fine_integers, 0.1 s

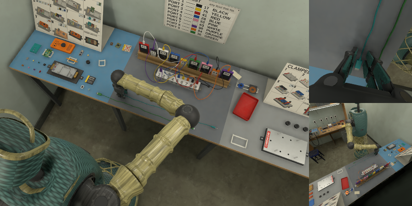R 635 131 821, 0 1 -100, -99 -16 0, 26. Base. Camera 183 -371 2242, 33 19 -93, 51 -86 0
63527,13124,82062,-23864,20280,138,2632,0,0,0

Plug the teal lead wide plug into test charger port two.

63501,13234,81873,-23844,20279,132,2633,-1,1,1
